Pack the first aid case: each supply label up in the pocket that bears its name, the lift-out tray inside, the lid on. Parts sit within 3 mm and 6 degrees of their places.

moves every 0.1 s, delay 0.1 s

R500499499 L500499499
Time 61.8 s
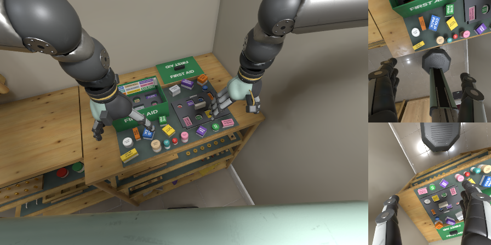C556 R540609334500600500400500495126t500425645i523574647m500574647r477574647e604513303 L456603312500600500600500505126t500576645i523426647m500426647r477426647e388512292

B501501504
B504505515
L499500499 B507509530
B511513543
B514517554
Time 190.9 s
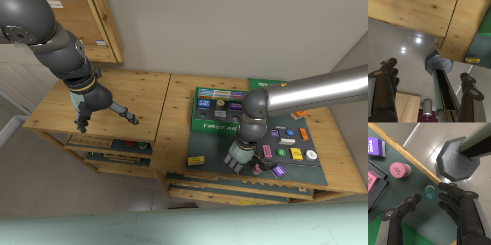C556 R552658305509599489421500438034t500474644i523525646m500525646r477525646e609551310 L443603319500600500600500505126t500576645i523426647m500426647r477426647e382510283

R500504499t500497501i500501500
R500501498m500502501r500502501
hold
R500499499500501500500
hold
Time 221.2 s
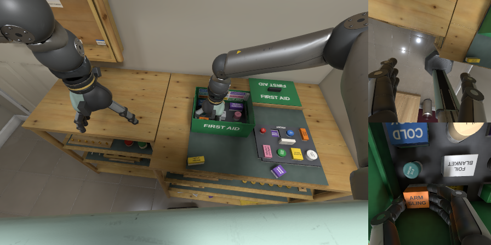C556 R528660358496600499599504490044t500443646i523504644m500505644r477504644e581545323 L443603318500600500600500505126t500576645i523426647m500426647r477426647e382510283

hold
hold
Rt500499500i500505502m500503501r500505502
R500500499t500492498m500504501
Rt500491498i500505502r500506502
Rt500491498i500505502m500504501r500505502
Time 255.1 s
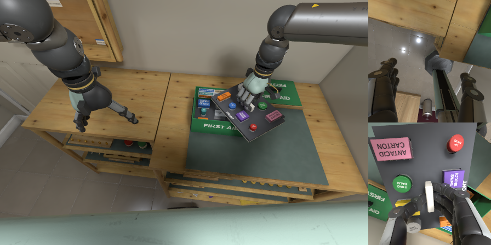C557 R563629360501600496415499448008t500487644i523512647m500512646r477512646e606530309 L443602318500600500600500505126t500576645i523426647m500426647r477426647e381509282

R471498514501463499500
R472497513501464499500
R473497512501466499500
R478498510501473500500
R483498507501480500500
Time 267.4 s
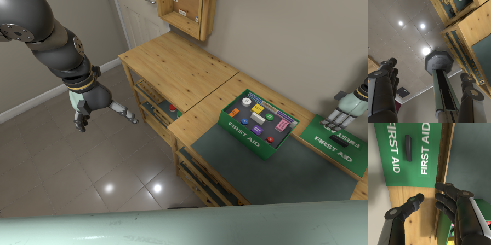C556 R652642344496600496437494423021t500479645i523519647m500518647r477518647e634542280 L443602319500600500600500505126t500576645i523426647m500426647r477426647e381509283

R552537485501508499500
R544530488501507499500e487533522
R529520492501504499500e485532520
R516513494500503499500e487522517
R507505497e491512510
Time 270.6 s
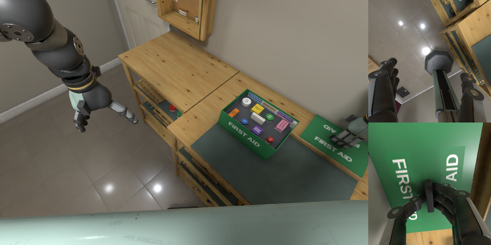C556 R677668338496600498427496432012t500484645i523513647m500514647r477514647e626567292 L442602319500600500600500505126t500576645i523426647m500426647r477426647e381509283

Rt500512495i500493497m500494498r500493497
Rt500524487i500486493m500488494r500487494
Rt500532480i500481491m500482492r500481491
R499493498m500483492
R498485498i500481491m500482492
R498473498
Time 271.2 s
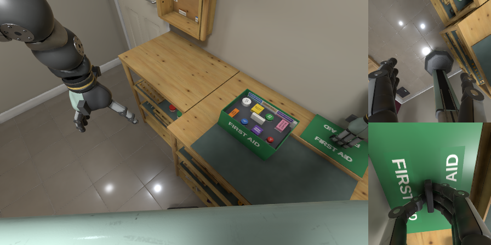C556 R677667338496600498427496432008t500487644i523512647m500512646r477512647e626566291 L442602318500600500600500505126t500576645i523426647m500426647r477426647e381509283

R497461498r500481491
R492451499
R484446501
R470446503500499500500
R457449506
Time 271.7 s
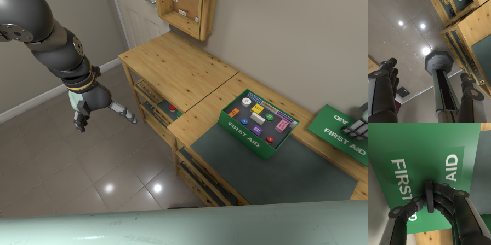C556 R674646338497600498427496432008t500487644i523512647m500512646r477512647e633552283 L442602318500600500600500505126t500576645i523426647m500426647r477426647e381509283

R446456508500500499500
R437465510
R434478510500500499500
R434488511500500499500
R435495510500500499500e492490515
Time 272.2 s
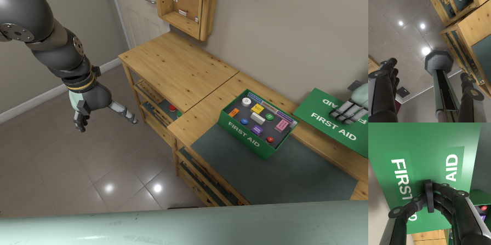C556 R645626344499600499427498431008t500487644i523512647m500512646r477512647e638542273 L442602319500600500600500505126t500576645i523426647m500426647r477426647e381509283

R435497510500500499500e489491521
R435498510500500499500e486487524
R434499510e481485530
R434498510500500499500e478487532
R437500509e476492533
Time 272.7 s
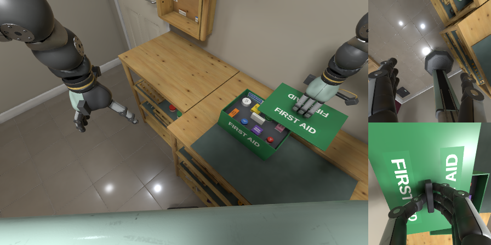C556 R610625349502600499427501431008t500487644i523512647m500512646r477512647e632536283 L442602319500600500600500505126t500576645i523426647m500426647r477426647e381509283

R444506508500500499500e475495532
R452512507
R466513505
R480509503
R491504500
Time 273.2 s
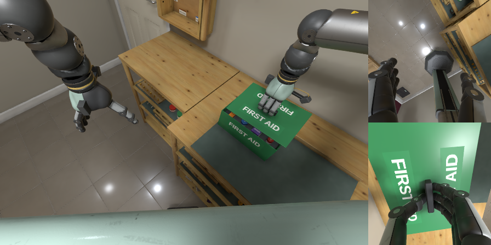C557 R583630354504600498427502431008t500487644i523512647m500512646r477512647e620534298 L443602318500600500600500505126t500576645i523426647m500426647r477426647e382509282

R497500498
hold
hold
hold
hold
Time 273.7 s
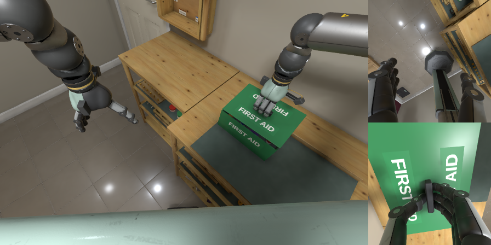C556 R580632354503600499427501431008t500487644i523512647m500512646r477512647e619535300 L443602318500600500600500505126t500576645i523426647m500426647r477426647e381509283

R500498499
R501498499
hold
hold
hold
hold
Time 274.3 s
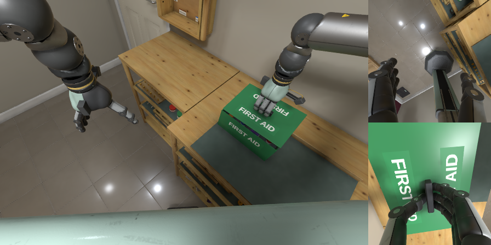C556 R580632354503600499427501431008t500487644i523512647m500512646r477512647e619535299 L443602318500600500600500505126t500576645i523426647m500426647r477426647e381509283

R500500499499501500500
R500501499499501501500
R500500499499500501500
R500500499499500501500
R499502498
R499504498
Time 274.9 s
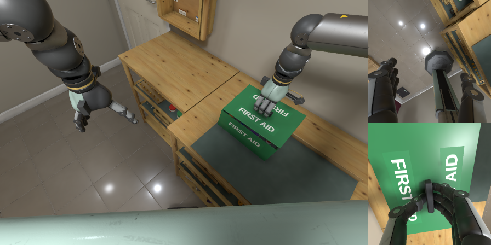C556 R581633354502600497427499432008t500487644i523512647m500512646r477512647e619536300 L443602318500600500600500505126t500576645i523426647m500426647r477426647e381509282

R499504499
R498502499
R497500499
R497500498500500501500
R499501498500500503500
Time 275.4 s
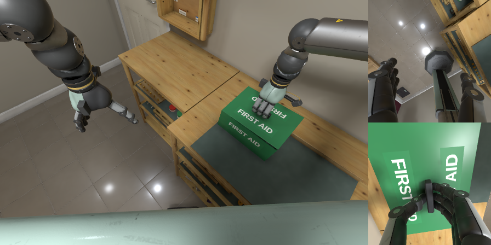C556 R580635354502600496427499432008t500487644i523512647m500512646r477512647e618537301 L443602318500600500600500505126t500576645i523426647m500426647r477426647e381509282

R500503499499500504500
R500503499499500504500
R500503498500500503500
R500503498500500502500
R500503498500500502500
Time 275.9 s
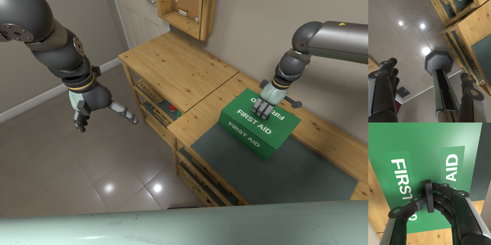C557 R580638355496600495427494432008t500487644i523512647m500512646r477512647e620539299 L443602318500600500600500505126t500576645i523426647m500426647r477426647e381509282

R500502498
R500502498
hold
R499498499t500530482
hold
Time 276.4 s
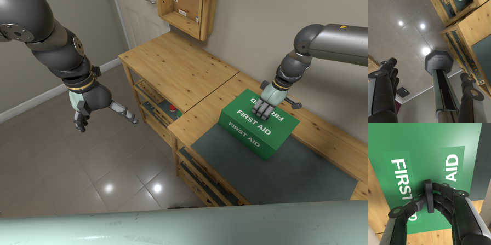C556 R580639355494600496427492432008t500487644i523512647m500512646r477512646e621540299 L443602319500600500600500505126t500576645i523426647m500426647r477426647e381509283

hold
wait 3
R499500498t500517492i500489496m500490496r500489496
Rt500502500i500499500m500499500r500499500
Rt500499500i500501500m500501500r500501500
hold
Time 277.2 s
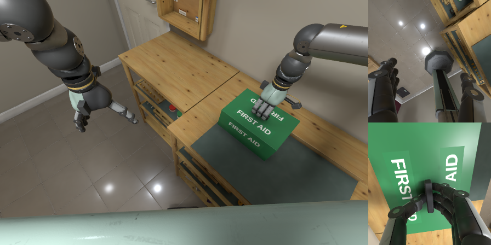C556 R580638355494600495427492432010t500485645i523512647m500513647r477513647e620540299 L443602318500600500600500505126t500576645i523426647m500426647r477426647e381509283

R500500498t500500499i500501499m500501499r500501499
R500498498i500501500m500501500r500501500
R500494498t500497499i500505500m500505500r500505500
R499488499t500492500i500509500m500508500r500508500
R499477499t500486500i500511500m500511500r500511500
R499468499t500487500i500512500m500512500r500512500
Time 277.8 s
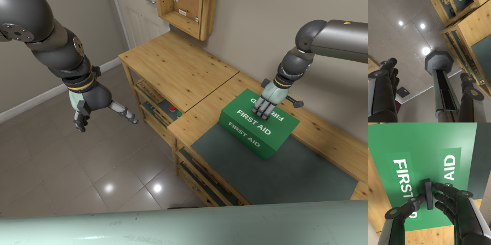C556 R580635355494600495427492432022t500479644i523519647m500519646r477519647e621539298 L443602318500600500600500505126t500576645i523426647m500426647r477426647e381509283

R500461499t500487500i500512500m500512500r500512500e496475497
R500458499t500488500i500512500m500512500r500512500e494471497
R499459499t500488500i500511500m500511500r500511500e493472497
R499466498t500492500i500508500m500508500r500508500e493477498
R499475499e493483500
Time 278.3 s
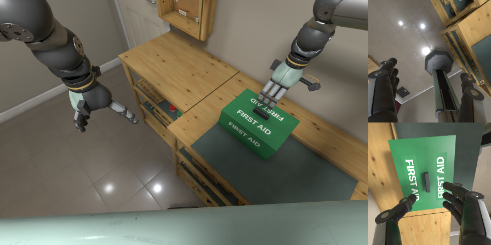C556 R580614355494600496427492432057t500461645i523537647m500536646r477537647e620527295 L443602318500600500600500505126t500576645i523426647m500426647r477426647e381509283

R500485499e494489501
R500493499
R500498499
hold
hold
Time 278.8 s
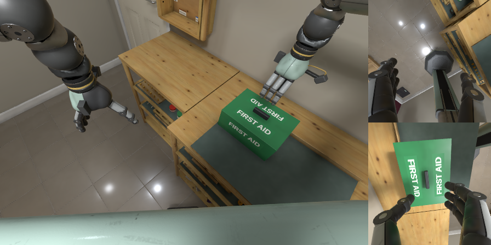C556 R580609355494600495427492432063t500459644i523539647m500539646r477539647e619521294 L443602318500600500600500505126t500576645i523426647m500426647r477426647e381509283

hold
hold
hold
hold
hold
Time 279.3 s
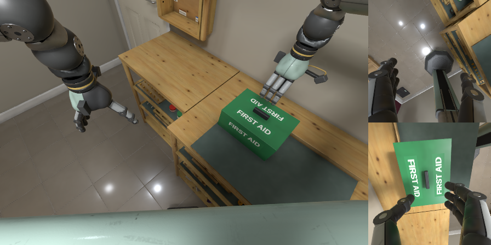C556 R580609355494600495427492432063t500459644i523539647m500539646r477539647e619521294 L443602318500600500600500505126t500576645i523426647m500426647r477426647e381509283

done
